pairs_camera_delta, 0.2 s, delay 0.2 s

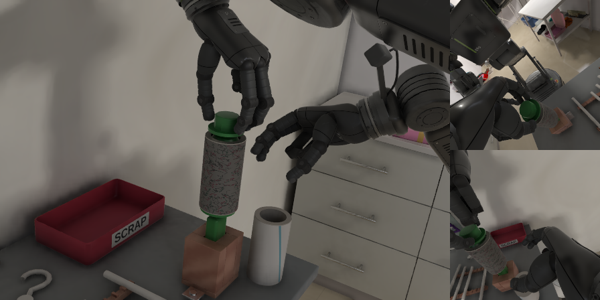R 77 17 766, -71 70 -11, -49 -38 78, 69, tips 15 5 125, 24 89 126, 6 89 125, -10 40 66, -22 39 60. L 2 -44 691, -10 92 39, -81 -30 51, 40, tips 15 -19 125, 24 -75 126, 6 -74 125, -10 -41 65, -22 -40 58. Base. Camera 1188, 10 -92 -38

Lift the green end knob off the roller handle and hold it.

R: position x=+1 y=+0 z=+1 grip=+1 thumb thumb_x=+0 thumb_y=+0 thumb_z=+0 index index_x=+0 index_y=-1 index_z=+0 middle middle_x=+0 middle_y=+0 middle_z=+0 ring ring_x=+0 ring_y=+0 ring_z=+1 little little_x=+0 little_y=+0 little_z=+1 | L: position x=+0 y=-1 z=+1 rotation rx=-4.7 ry=+40.5 rz=+17.0 grip=-1 thumb thumb_x=+0 thumb_y=+0 thumb_z=+0 index index_x=+0 index_y=+0 index_z=+0 middle middle_x=+0 middle_y=+0 middle_z=+0 ring ring_x=+0 ring_y=+0 ring_z=+0 little little_x=+1 little_y=+1 little_z=+1 | base forward=+0 left=+0 turn_left=+0.0
